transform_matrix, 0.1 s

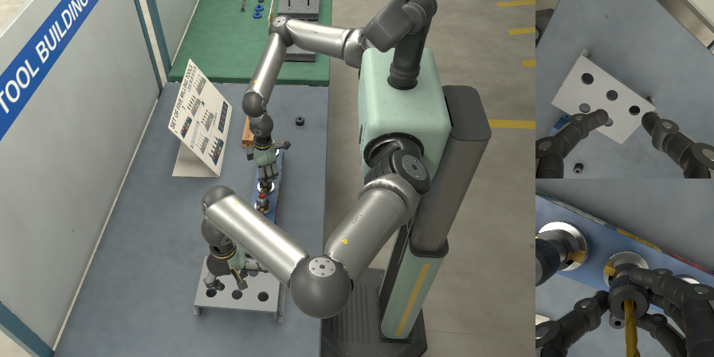R 422 -164 144, 1 1 -100, -46 89 0, 31, tips 0 -22 144, 23 14 144, 0 27 147, -23 11 143. L 453 350 316, 1 0 -100, 85 52 1, 32, tips 0 26 145, 23 -103 129, 0 -24 146, -23 -102 129. Base. Camera 259 892 1346, 9 -65 -75, -99 -9 -5
right matrix: -0.886 -0.463 0.006 0.422 -0.463 0.886 0.007 -0.164 -0.008 0.003 -1.000 0.144; gripper: 0.031; thumb: 0.000 -0.022 0.144; index: 0.023 0.014 0.144; middle: 0.000 0.027 0.147; ring: -0.023 0.011 0.143
left matrix: -0.522 0.853 0.008 0.453 0.853 0.522 -0.002 0.350 -0.006 0.006 -1.000 0.316; gripper: 0.032; thumb: 0.000 0.026 0.145; index: 0.023 -0.103 0.129; middle: 0.000 -0.024 0.146; ring: -0.023 -0.102 0.129
base: 0.000 0.000 0.000

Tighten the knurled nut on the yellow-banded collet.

right matrix: -1.000 0.000 0.007 0.421 0.000 1.000 0.007 -0.162 -0.007 0.007 -1.000 0.143; gripper: 0.016; thumb: 0.000 0.007 0.130; index: 0.023 0.005 0.141; middle: 0.000 0.001 0.139; ring: -0.023 0.007 0.141
left matrix: -0.522 0.853 0.009 0.453 0.853 0.522 -0.003 0.350 -0.007 0.006 -1.000 0.315; index: 0.023 -0.103 0.128
base: 0.000 0.000 0.001
